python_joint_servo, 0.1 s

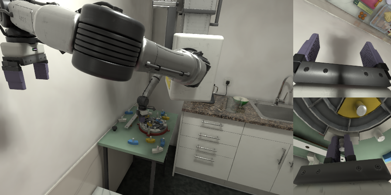R joints 10 69 -72 106 39 -47 26, 222 -409 891, 0 0 -100, -48 88 0, 13. L joints 114 57 -101 95 104 -98 38, 525 358 1427, 0 0 -100, 0 100 0, 94. Torso joints 604. Base. Camera 183 814 1572, 1 -93 -36, -100 -3 6
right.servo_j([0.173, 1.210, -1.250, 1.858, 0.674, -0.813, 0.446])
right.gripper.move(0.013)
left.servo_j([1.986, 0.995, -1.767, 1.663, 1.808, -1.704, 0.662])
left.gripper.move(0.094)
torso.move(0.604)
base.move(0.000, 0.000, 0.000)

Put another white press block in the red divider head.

right.servo_j([0.171, 1.186, -1.255, 1.820, 0.670, -0.798, 0.437])
right.gripper.move(0.000)
